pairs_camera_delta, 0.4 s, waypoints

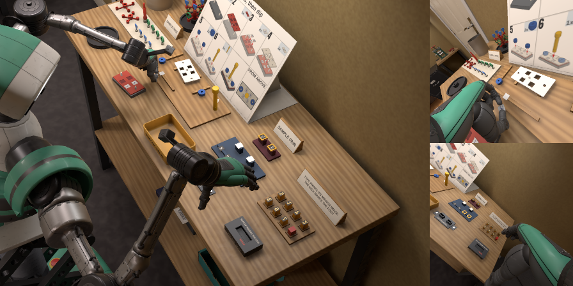R 20 110 1281, -1 66 75, 79 -45 41, 96, tips 15 -12 123, 21 106 124, 4 106 125, -13 107 122, -28 104 102. L -193 -218 1880, 15 65 74, 1 75 -66, 4, tips 18 -33 106, 18 -60 108, 6 -45 63, -10 -43 56, -22 -42 51. Base. Camera 1292, 1 -67 -75

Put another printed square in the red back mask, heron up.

R: position x=+0 y=+1 z=+0 rotation rx=-0.1 ry=+0.0 rz=+0.0 | L: position x=-51 y=-9 z=+1 rotation rx=-0.6 ry=+21.0 rz=+23.9 grip=-4 thumb thumb_x=+1 thumb_y=-11 thumb_z=-6 index index_x=+3 index_y=+11 index_z=-6 middle middle_x=+0 middle_y=+1 middle_z=+0 ring ring_x=+0 ring_y=+0 ring_z=+0 little little_x=+0 little_y=+0 little_z=+0 | base forward=+0 left=+0 turn_left=+0.0
